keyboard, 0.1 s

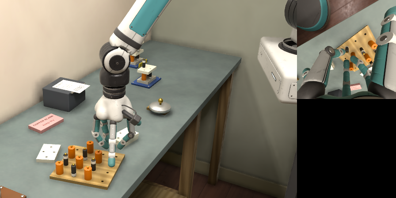R -68 591 953, 0 100 0, -96 0 27, 22, tips 0 -19 147, 113 -37 129, 11 16 146, -11 16 147, -113 -37 129. Camera 673, 2 43 90, 100 -5 0

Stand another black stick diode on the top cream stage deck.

> f5
